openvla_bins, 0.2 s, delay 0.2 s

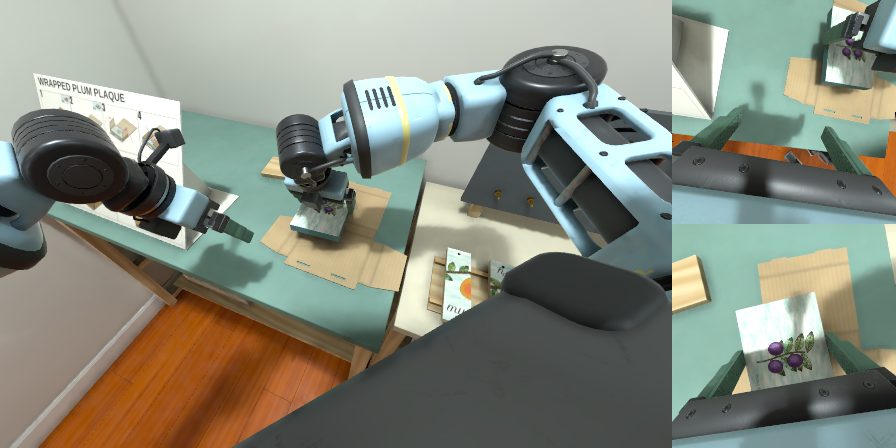R -23 -49 545, 13 29 95, 95 23 -20, 109. L -208 5 422, 24 34 91, 91 25 -33, 110. Base. Head -26 49. Camera 1280, 0 -66 -75

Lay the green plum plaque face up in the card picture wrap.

130 137 123 128 96 92 232 128 128 128 128 128 128 255 128 128 128 128 128
